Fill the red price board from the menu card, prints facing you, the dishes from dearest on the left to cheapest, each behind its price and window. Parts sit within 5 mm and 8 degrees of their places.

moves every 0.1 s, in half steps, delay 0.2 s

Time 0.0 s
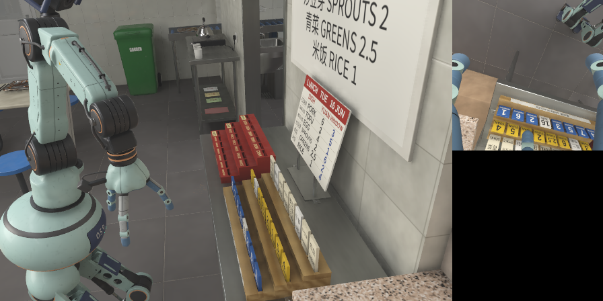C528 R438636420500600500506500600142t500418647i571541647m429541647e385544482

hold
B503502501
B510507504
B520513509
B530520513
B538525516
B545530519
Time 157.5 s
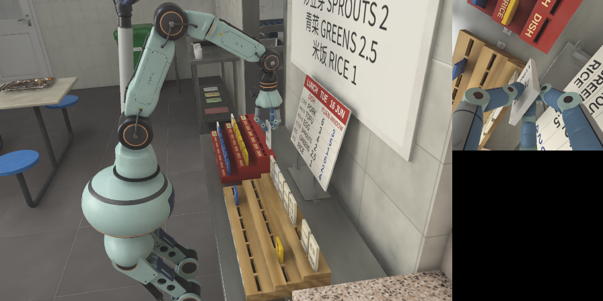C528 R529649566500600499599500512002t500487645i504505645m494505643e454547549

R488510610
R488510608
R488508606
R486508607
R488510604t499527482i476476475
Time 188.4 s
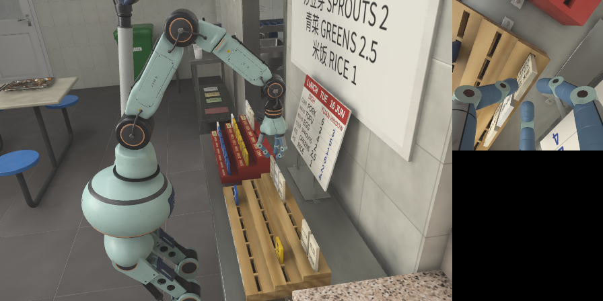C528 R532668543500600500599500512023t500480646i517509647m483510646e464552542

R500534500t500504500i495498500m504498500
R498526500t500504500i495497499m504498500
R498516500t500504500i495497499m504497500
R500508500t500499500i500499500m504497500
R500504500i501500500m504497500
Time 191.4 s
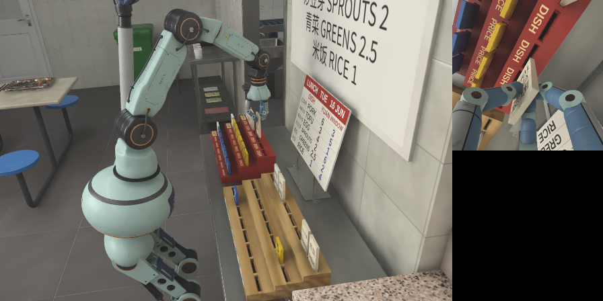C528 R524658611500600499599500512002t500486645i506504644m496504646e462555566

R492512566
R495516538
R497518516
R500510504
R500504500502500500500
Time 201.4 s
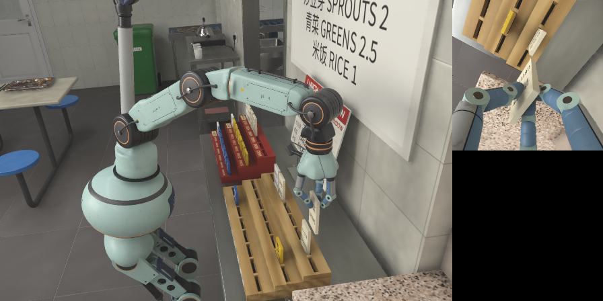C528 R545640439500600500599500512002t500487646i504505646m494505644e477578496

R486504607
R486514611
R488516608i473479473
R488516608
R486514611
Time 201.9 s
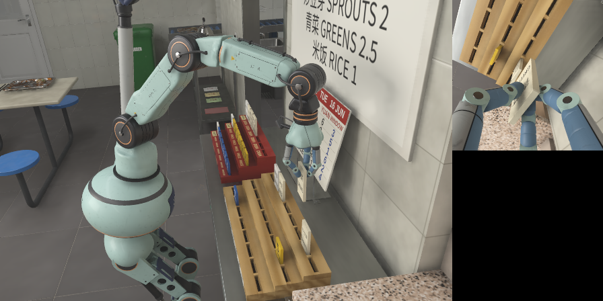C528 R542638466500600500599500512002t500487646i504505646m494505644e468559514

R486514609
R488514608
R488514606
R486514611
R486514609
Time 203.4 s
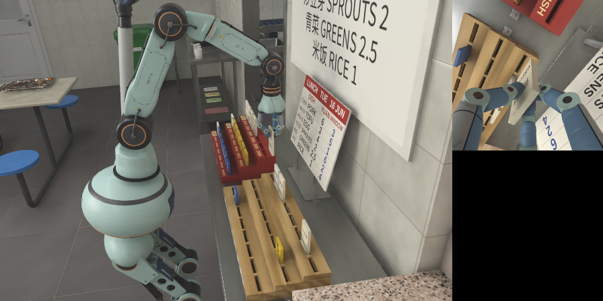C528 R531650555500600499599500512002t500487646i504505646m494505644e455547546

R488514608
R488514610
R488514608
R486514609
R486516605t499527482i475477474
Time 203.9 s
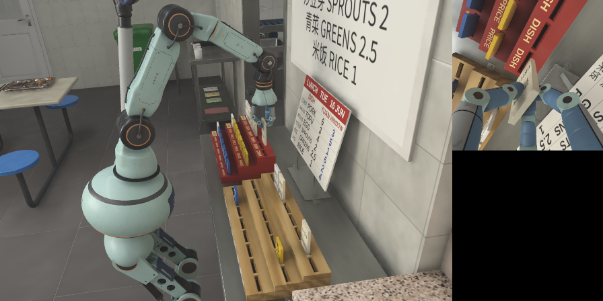C528 R527654585500600499599500512002t500487646i504505646m494505644e458550555

R489522590
R492526570
R495526542
R497522518
R500512504502500500500
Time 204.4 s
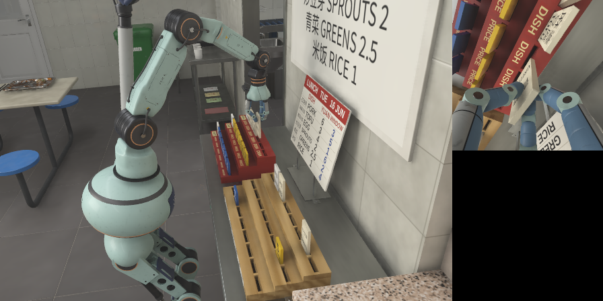C528 R524660609500600499599500512002t500487646i504505646m494505644e462556566

R500504500
hold
hold
hold
R500504500
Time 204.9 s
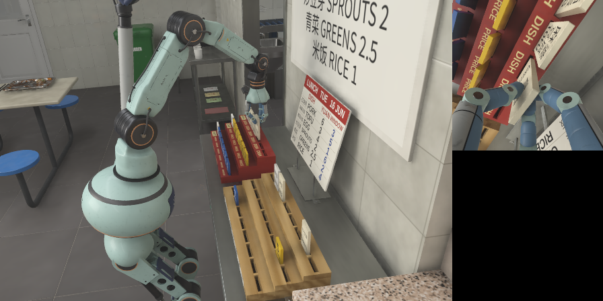C528 R524663610500600500599500512002t500487646i504505646m494505644e463556566

R500508500
R500510500
R500510500
R500512500
R500512500t499527482i476476474
R500512500
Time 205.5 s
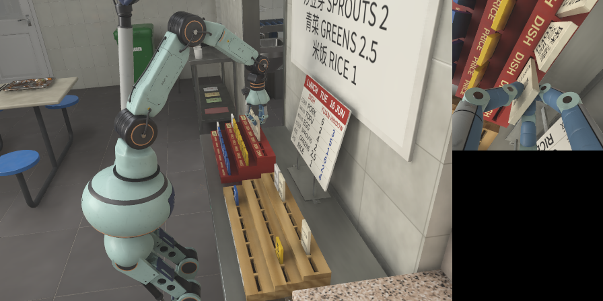C528 R524665610500600500599500512002t500487646i504505646m494505644e464557567

R500510500
R500510500
R500512500
R502512500t499528481
R502508500
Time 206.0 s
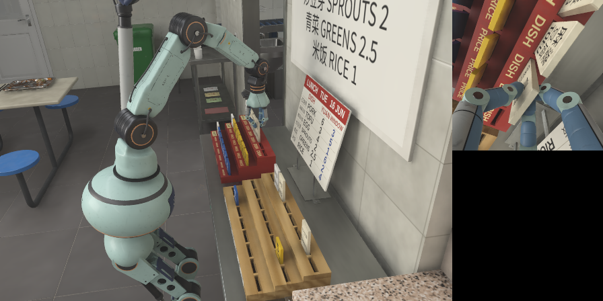C528 R524668610500600500599500512002t500487646i504504646m494505644e465558567

hold
hold
Rt499520488i481483483m520487484
R500498500t500506497i494494496m506496496
R500496500t500499500i501500500m499501500
R500492500t500497500i503502500m497502500
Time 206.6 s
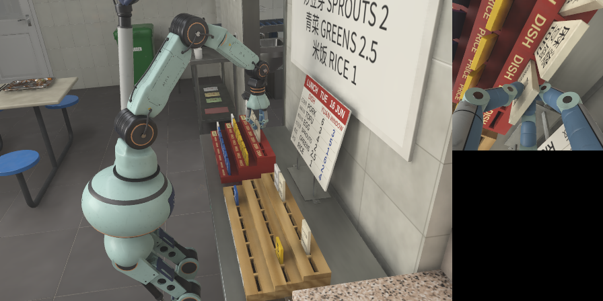C528 R524669610500600500599500512003t500487646i505505646m494505644e465558568

R500482500t500496500i505503500m496502500
R500470500t500491500i512506500m491504501
R500452496i512505500m491504502
R502442486t500497500m492503502
R504448456t500501500
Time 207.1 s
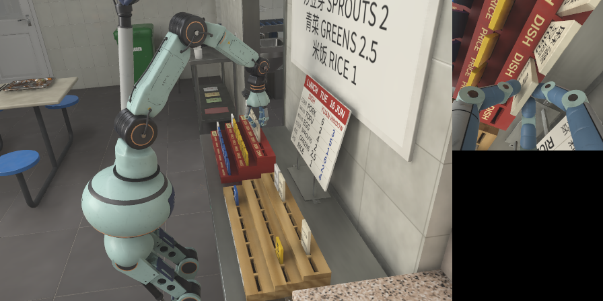C528 R524664610500600500599500512020t500478646i513509646m487509645e463556566

R509468424
R513484402
R514494395
R512502392
R512506392
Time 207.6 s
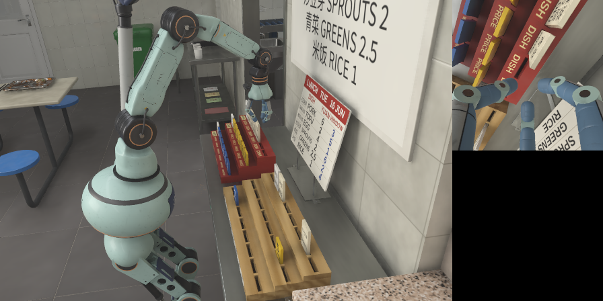C528 R527654592500600501599500512029t500478646i519512646m481511646e458550556

R514508391
R514508391
R514506389
R512506392
R512508390
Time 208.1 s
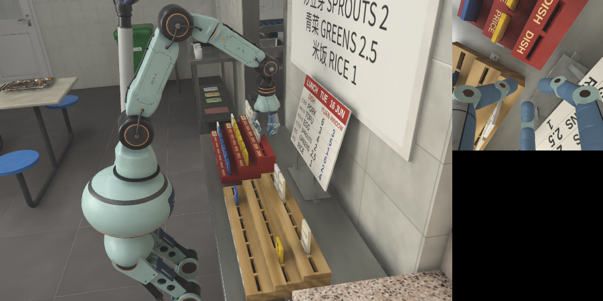C528 R530656563500600501599500512029t500478646i519512646m481511646e457548546

R514508389
R514508391
R514508391
R514508389
R514508391
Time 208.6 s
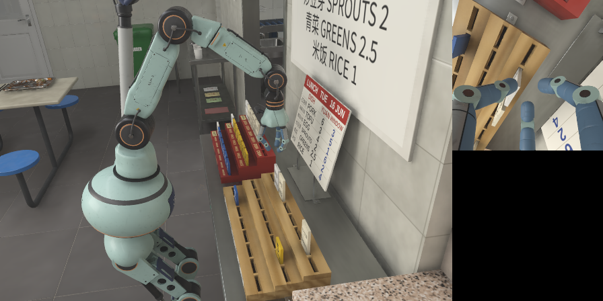C528 R533658533500600501599500512029t500478646i519512646m481511646e460550538

R512506392
R512506392
R514508389
R514508391
R514508391
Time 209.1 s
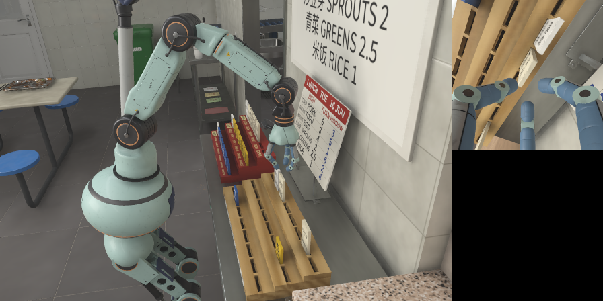C528 R537660503500600501599500512029t500478646i519512646m481511646e466555527

R512508394
R514508391
R514508389
R512508392
R512508394
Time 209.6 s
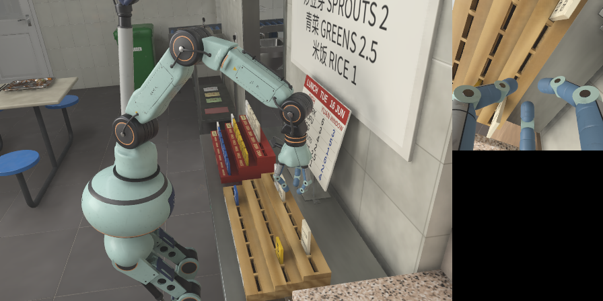C528 R541662474500600501599500512029t500478646i519512646m481511646e473564512

R511508408
R509510426
R506510450
R503510474
R502506490
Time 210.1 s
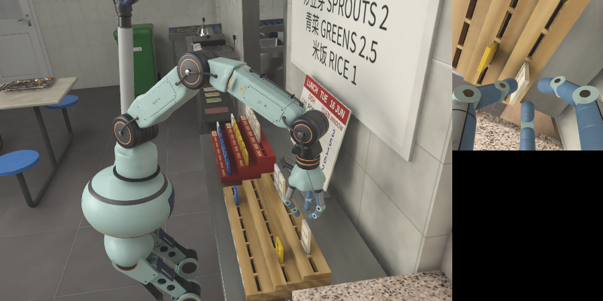C528 R543664450500600501599500512029t500478646i519512646m481511646e478576499

hold
hold
hold
R502512502t500504500i497498500m504498500
R504526502
R502536502t500505500i497498500m504498500
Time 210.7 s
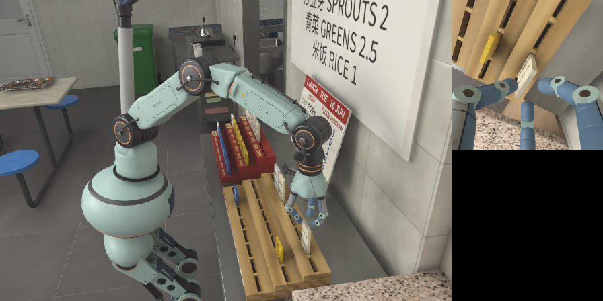C528 R544666447500600500599500512029t500478646i519512646m481511646e479577498

R500538500t500504500i497498500m504498500
R500536500t500504500i497498500m504498500
R500528500t500504500i497498500m504498500
R500516500t500505500i496498500m504497500
R500508500t500499500i496498500m500499500
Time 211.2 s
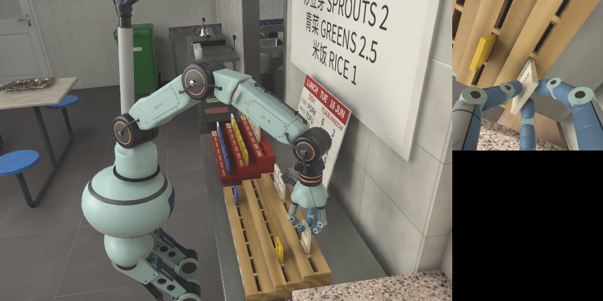C528 R544675448500600501599500512016t500485646i515509646m487508647e481581497

R500504500t500499500i496497500m499500500
Ri496497500
R500502500i496497500
Ri495497500
Ri495496500
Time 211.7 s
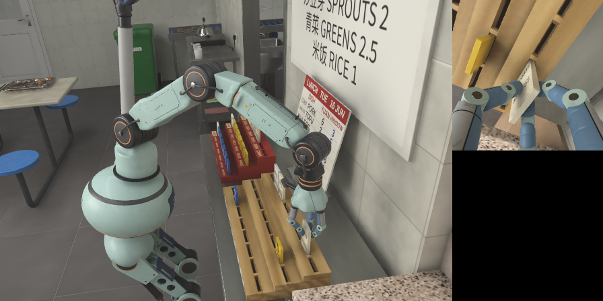C528 R544677448500600501599500512012t500485647i510506647m488507647e481581497

Ri496497499m501499500
R500498500t500512494i487491490m513492492
R500488500t500522488i475484479m525485482
R500470500t500529482i470480470m530482474
R500442502t500527482
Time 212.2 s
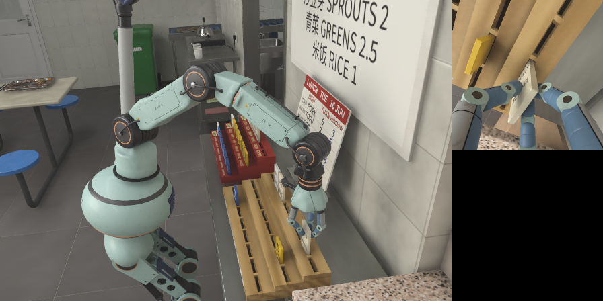C528 R544676448500600501599500512004t500486646i504505646m492505645e480581497

R498422508t500527482
R495414530i472480472
R492418556
R491436580
R487456596
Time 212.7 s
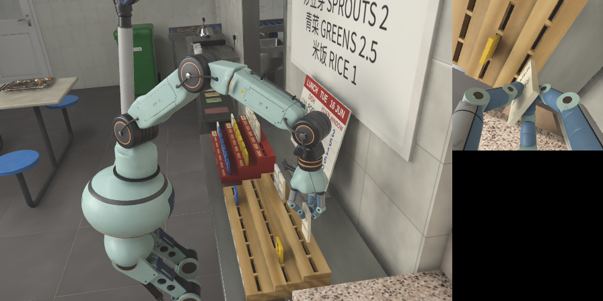C528 R544659452500600500599500512002t500487646i504505646m494505644e475571504

R488474604
R488484604
R486490607
R486492607
R488494606
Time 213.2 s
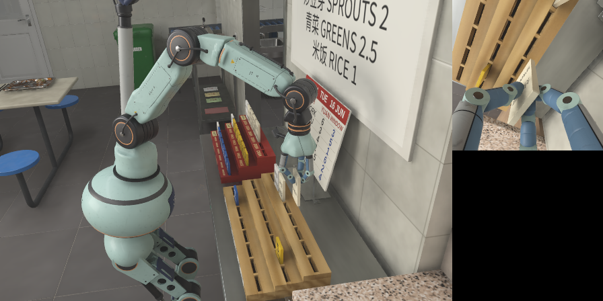C528 R540649478500600500599500512002t500487646i504505646m494505644e467557520

R488496606
R488496606
R486494607
R486494605
R488494606
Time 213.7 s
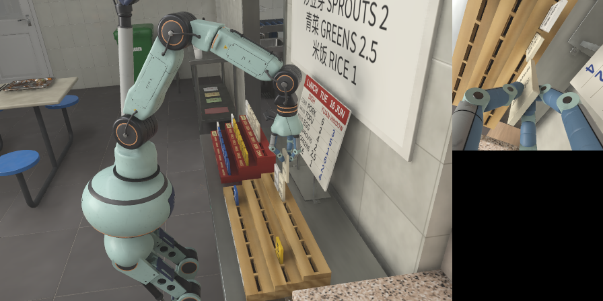C528 R537648508500600500599500512002t500487646i504505646m494505644e459550532

R488494606
R486494607
R486494607
R486494607
R488496606
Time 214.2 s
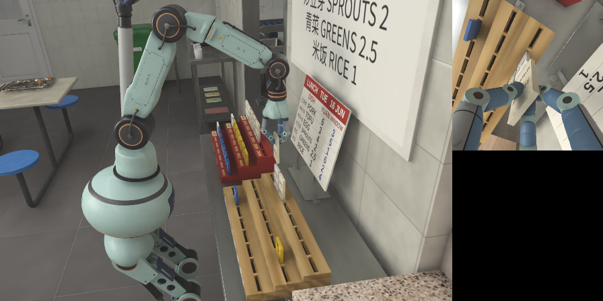C528 R533647536500600499599500512002t500487646i504505646m494505644e454547541

R488494606i473479473
R488494608
R486498609
R486504607
R488514602
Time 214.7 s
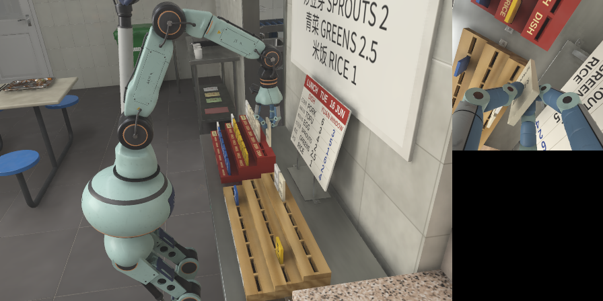C528 R530645566500600499599500512002t500487646i504505646m494505644e453547548

R489532596
R491548586
R492558560
R495560534
R498548514
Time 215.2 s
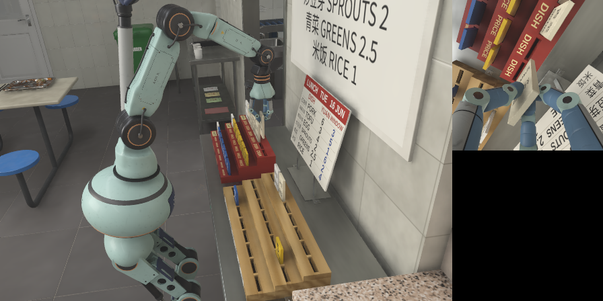C528 R526653591500600499599500512002t500487646i504505646m494505644e458551557

R500530504
R500514500
hold
hold
hold
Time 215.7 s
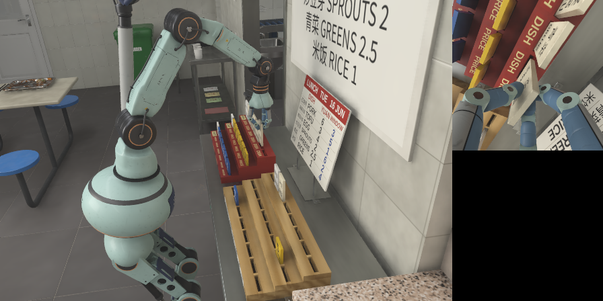C528 R526662594500600500599500512002t500487646i504505646m494505644e461553559

R500504500
R500508500
R500512502
R500512502t500527482i474479474
R500512500
R500510498
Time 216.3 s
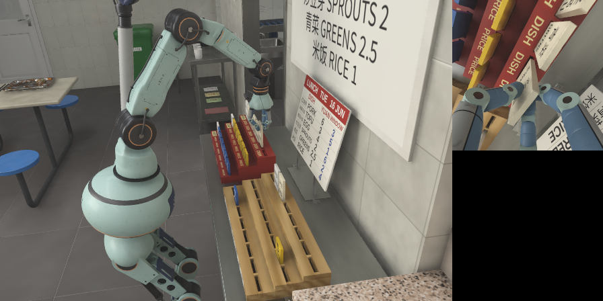C528 R526664594500600500599500512002t500487646i504505646m494505644e462554560

R500510500
R500512500
R502512500
R502510500
R500510500
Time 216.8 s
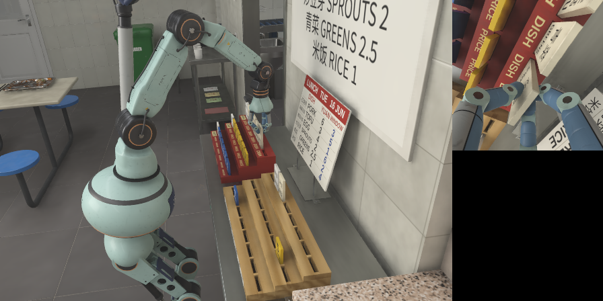C528 R526667594500600500599500512002t500487646i504505646m494505644e463555560

R500510500
hold
hold
Ri474480475m526484477
Rt500513493i487489490m514491491
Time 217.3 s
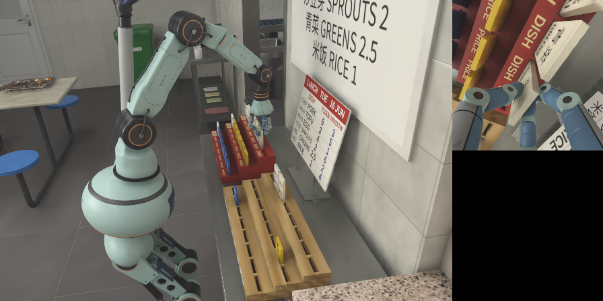C528 R526669594500600500599500512002t500487646i504505646m494505644e464555561

Rt500499500i500500501m500500501
R500498500t500498500i502501500m498501500
R500494500t500496500i503502500m497502500
R500484500t500491499i512506499m492504500
R500472500t500490500i512505500m491504501
R500454498t500496500m492504501
R502442490t500501501i505502501
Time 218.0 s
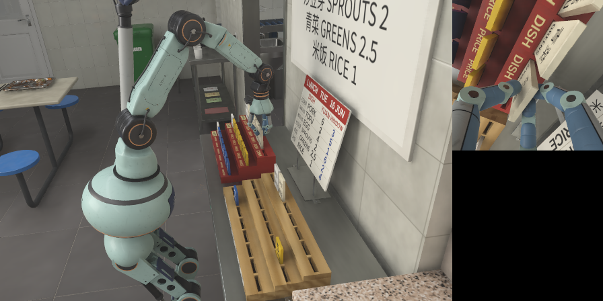C528 R526667594500600500599500512018t500479646i512509646m488508645e463554560

R503450466m497501501
R508468438
R511488416i501500500
R513502402
R512510398
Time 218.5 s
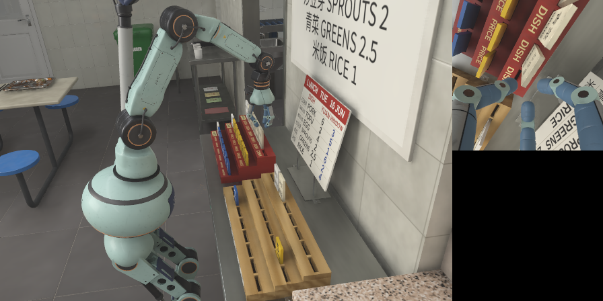C528 R527656585500600500599500512028t500478647i519512647m481511646e458550553

R512514398
R512516398
R513518400
R513518400
R512518398
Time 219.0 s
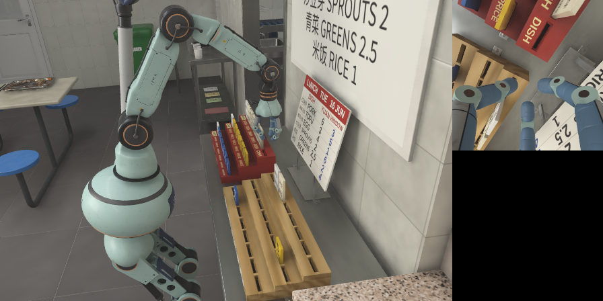C528 R531659555500600501599500512029t500478647i519511647m481511646e458549545

R513516400
R514514397
R515510399
R511510400
R509508414
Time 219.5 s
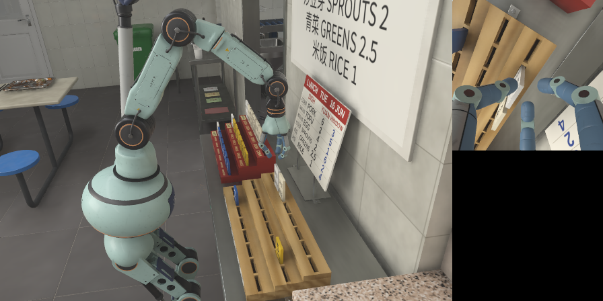C528 R534663530500600501599500512029t500478647i519511647m481511646e463552536

R508508434
R506508456
R503506476
R502504492
hold
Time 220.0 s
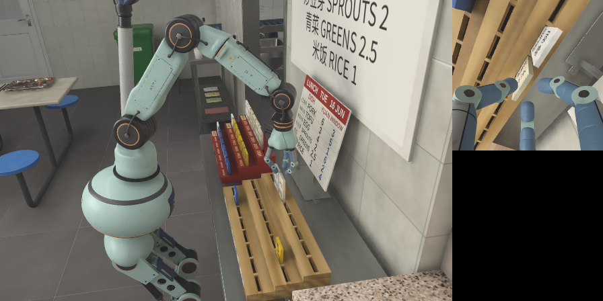C528 R536665511500600501599500512029t500478647i519511647m481511646e466554530

hold
hold
R498512500t500506500i496497500m504498500
R498526500
R500536502t500506500i496497500m504498500
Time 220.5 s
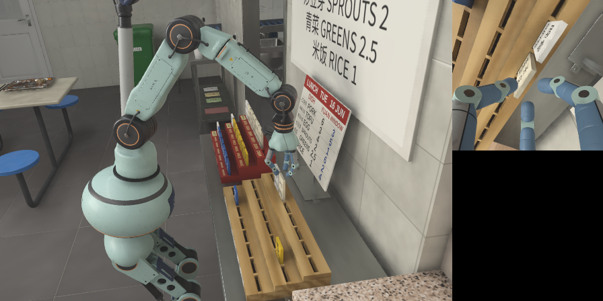C528 R536666511500600500599500512028t500478647i519511647m481511646e467555530

R500538502t500506500i495497500m504497500
R500534500t500506500i495497500m504497500
R500526500t500506500i495497500m504497500
R500518500t500500499i500500499m504497500
R500510500m504497500
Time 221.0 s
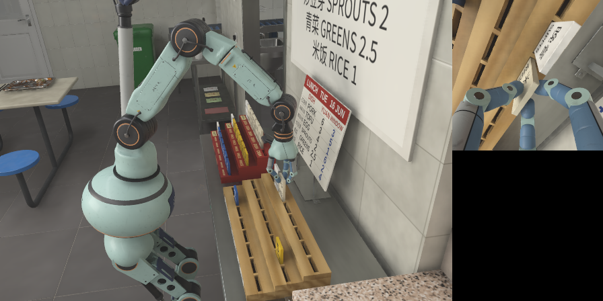C528 R536675511500600500599500512013t500487648i512508647m487508647e471558529

R500506500m505496500
Rm505496499
Rm506495499
Rt500507497i494496497m508494495
Rt500518491i481489488m520487485
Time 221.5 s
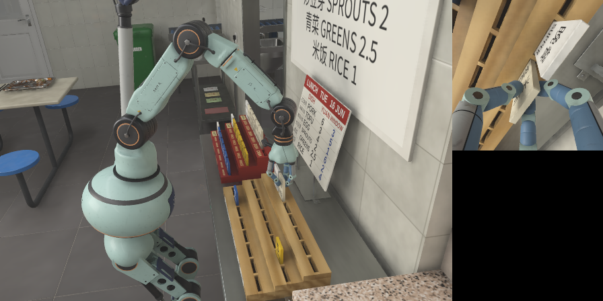C528 R536676511500600500599500512011t500485647i513508646m492506648e472558529

Rt500527483i472483477m529481472
R500498500t500528482i474483478m529480471
R500486500m528479472
R500468500t500527482i474483477
R500442500
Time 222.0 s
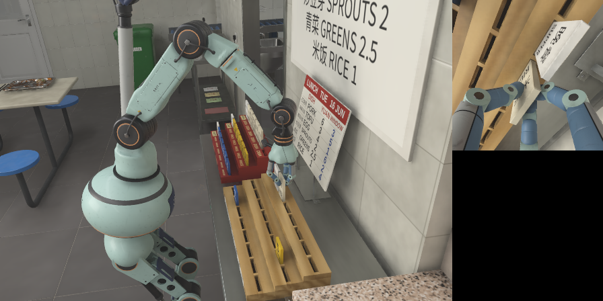C528 R536676511500600500599500512003t500488646i507506643m496505645e471558529

R500418502
R500400506
R498394512
R497396526
R495410540m527478473
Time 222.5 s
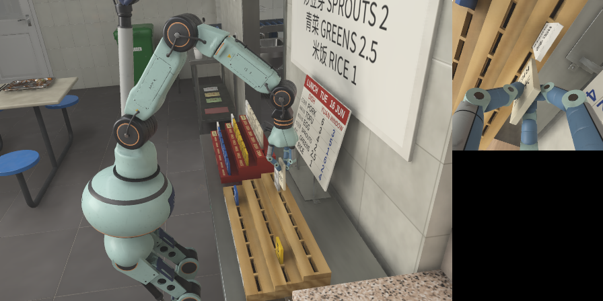C528 R536656512500600500599500512002t500488646i506506643m496505646e461551532

R492440560
R491476576
R489510590
R489536596
R487546598
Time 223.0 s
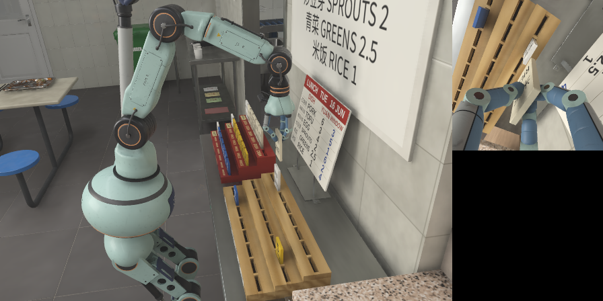C528 R534640527500600500599500512002t500488646i506506643m496505646e453546538

R487546598
R487546598m526477473
R487544598
R487540600
R487534598
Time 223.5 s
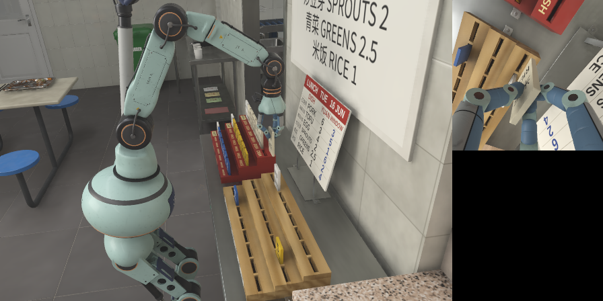C528 R531653554500600499599500512002t500488646i506505643m496505646e456548545

R489530586
R492524570
R494520544
R497514524
R498506510
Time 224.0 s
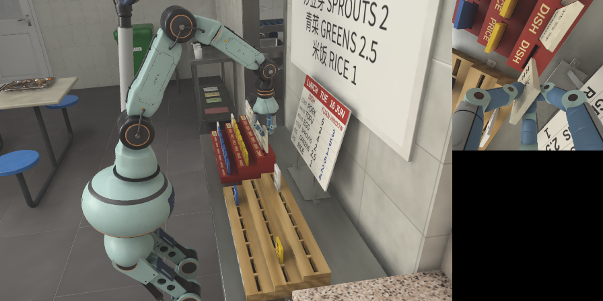C528 R528661576500600499599500512002t500488646i506505643m496505646e460551552

Rt501527482m525476474
hold
hold
hold
R500502500
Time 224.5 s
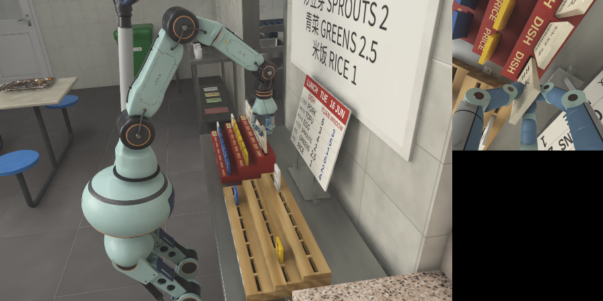C528 R528662578500600500599500512002t500488646i506505643m496505646e460551553

R500506498
R500508498
R500510498t501528482i475484478
R500512498t500527483m530480471
R500512498
R500510500
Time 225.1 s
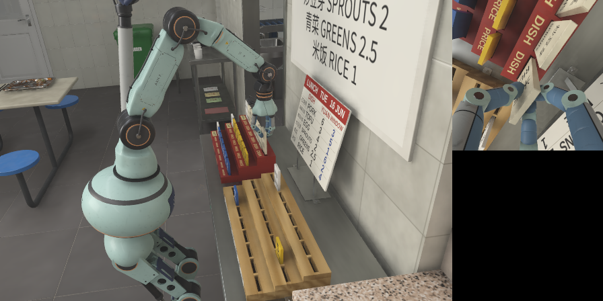C528 R528664578500600500599500512002t500488646i506506643m496505646e461552553

R500510500
R500510500
R502512500
R502512500
R500510500
